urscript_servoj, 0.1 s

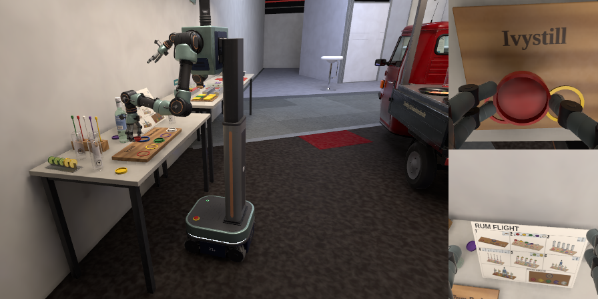R joints 31 23 126 33 -103 98, 581 -259 1296, 74 18 -65, 23 -97 0, 126, tips 0 -75 146, 12 74 147, -12 74 147. L joints -3 17 106 17 -102 95, 403 313 913, 0 0 -100, 0 -100 0, 53, tips 0 35 145, 12 -35 147, -12 -35 147. Torso joints 867. Base. Camera -530 1577 1430, 28 -88 -38, -96 -29 -2
servoj([0.5416, 0.4096, 2.2061, 0.5786, -1.7930, 1.7146]) # right
rq_move(0) # right
set_thumb([0.000, -0.075, 0.146]) # right
set_index([0.012, 0.074, 0.147]) # right
set_middle([-0.012, 0.074, 0.147]) # right
servoj([-0.0462, 0.2903, 1.8476, 0.2983, -1.7845, 1.6528]) # left
rq_move(149) # left
set_thumb([0.000, 0.035, 0.145]) # left
set_index([0.012, -0.035, 0.147]) # left
set_middle([-0.012, -0.035, 0.147]) # left
set_torso([0.867])
set_base([0.000, 0.000, 0.0000])

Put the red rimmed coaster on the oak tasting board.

servoj([0.5411, 0.4096, 2.2069, 0.5788, -1.7924, 1.7148]) # right
servoj([-0.0462, 0.2903, 1.8475, 0.2973, -1.7849, 1.6526]) # left
rq_move(179) # left
set_thumb([0.000, 0.024, 0.143]) # left
set_index([0.012, -0.025, 0.146]) # left
set_middle([-0.012, -0.026, 0.145]) # left
set_base([0.005, -0.006, 0.0456])
